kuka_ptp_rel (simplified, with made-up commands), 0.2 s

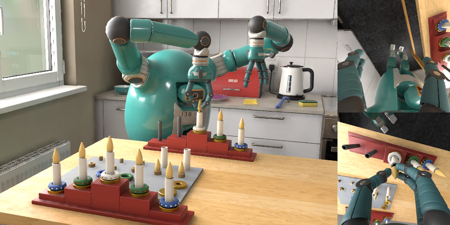R joints 127 71 -93 123 -61 81 -157, 347 -150 190, -1 0 -100, 64 77 0, 8, tips 0 -12 145, 12 12 146, -12 13 147. L joints 111 69 -62 117 -62 101 -1, 350 155 251, 1 0 -100, 19 -98 0, 126, tips 0 75 145, 12 -74 147, -12 -74 147. Torso joints 475. Base. Camera 1485 -1167 467, -78 60 -20, 61 79 1

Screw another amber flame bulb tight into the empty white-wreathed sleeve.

R: PTP_REL {A1 -0.26, A2 -0.09, A3 -0.07, A4 0.14, A5 -0.30, A6 -0.25, A7 0.14}
R: GRIP(0.0)
L: PTP_REL {A1 0.01, A2 -0.05, A3 -0.02, A4 -0.08, A5 -0.02, A6 0.02, A7 -0.03}
